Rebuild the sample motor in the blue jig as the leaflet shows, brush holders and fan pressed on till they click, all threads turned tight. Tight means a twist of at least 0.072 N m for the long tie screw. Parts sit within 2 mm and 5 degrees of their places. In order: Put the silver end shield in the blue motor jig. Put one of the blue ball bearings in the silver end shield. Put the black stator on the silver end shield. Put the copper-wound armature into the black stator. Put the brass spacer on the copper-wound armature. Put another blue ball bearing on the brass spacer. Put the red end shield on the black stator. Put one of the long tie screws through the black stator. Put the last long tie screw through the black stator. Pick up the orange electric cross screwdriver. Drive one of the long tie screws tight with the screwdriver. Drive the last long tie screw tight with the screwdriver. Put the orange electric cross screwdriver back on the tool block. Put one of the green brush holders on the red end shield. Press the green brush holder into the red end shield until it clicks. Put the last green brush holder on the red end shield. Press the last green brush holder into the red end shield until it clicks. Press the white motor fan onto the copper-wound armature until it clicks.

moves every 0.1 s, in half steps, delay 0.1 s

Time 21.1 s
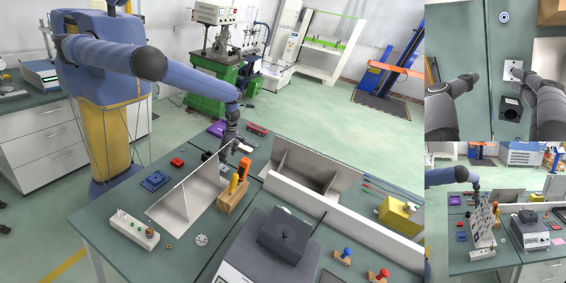C534 R553689492510599500437506423067t500455676i515544678m485544678e453561444

R496522461500500515500
R475530465500500508500
R469534473
R473532492498500499500
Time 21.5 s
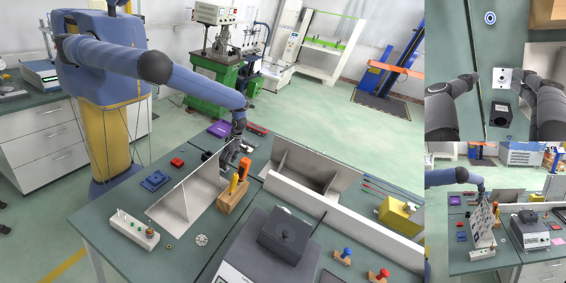C534 R551696483499600501437500423068t500454676i515544678m485544678e457566447

R484528503
R493516508
R496504505
hold
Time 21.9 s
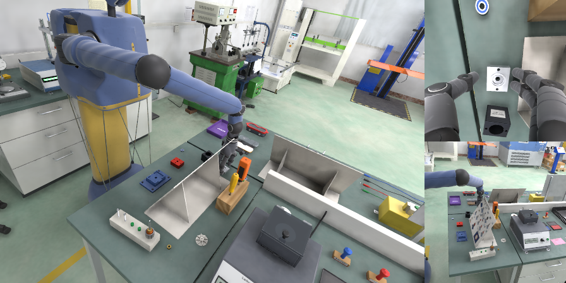C534 R549700484500600500437500423068t500454676i515544678m485544678e456569446

hold
R499498502
hold
R497500503t500505500i500495500m500495500
R495500503
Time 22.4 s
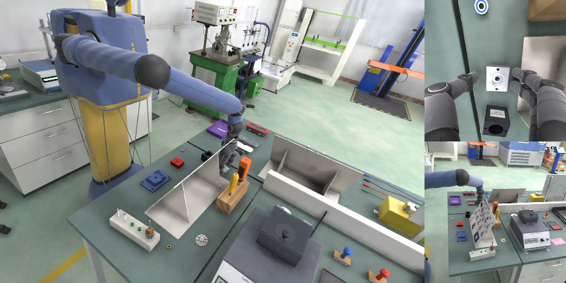C534 R549700484500600500436500423068t500454676i515544678m485544678e456569446

R496500501t500505500i500495500m500495500
R497500501t500505500i500495500m500495500
Rt500505500i500495500m500495500
Rt500505500i500494500m500494500
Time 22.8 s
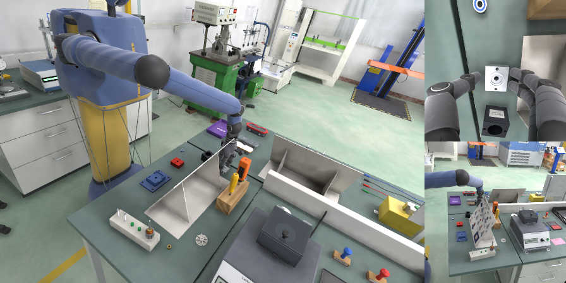C534 R548701483500600500436500423057t500460677i515539678m485539678e456569446

Rt500505500i500494500m500494500
Rt500505500i500494500m500494500
Rt500505500i500494500m500494500
Rt500503499i500497499m500497499
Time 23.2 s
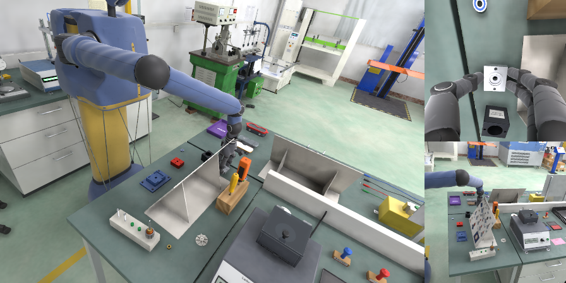C534 R548701483500600500436500423045t500465677i515533679m485533679e456569446

Rt500507498i500495498m500494498
Rt500512496i500491497m500491497
hold
R497496503t500513497i500491498m500491498
Rt500512497
hold
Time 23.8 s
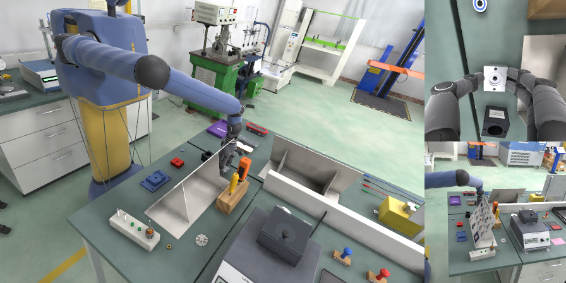C534 R548701484500600500437500423043t500466676i515532678m485532678e456569445

Rm500490498
hold
R501494504
R509482511
R517466520
R524450537
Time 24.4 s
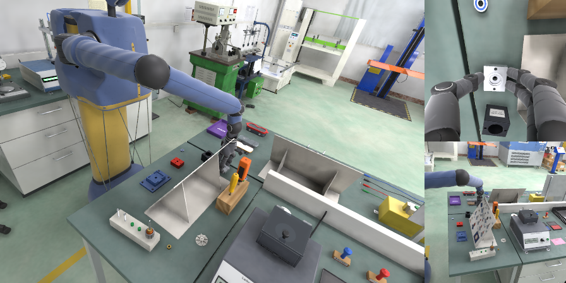C534 R549699485500600500436500423043t500466676i515532678m485532678e457567447

R521440553500502500500
R492438565500512500500e510468522
R456446568499522502500
R427456565500526500500
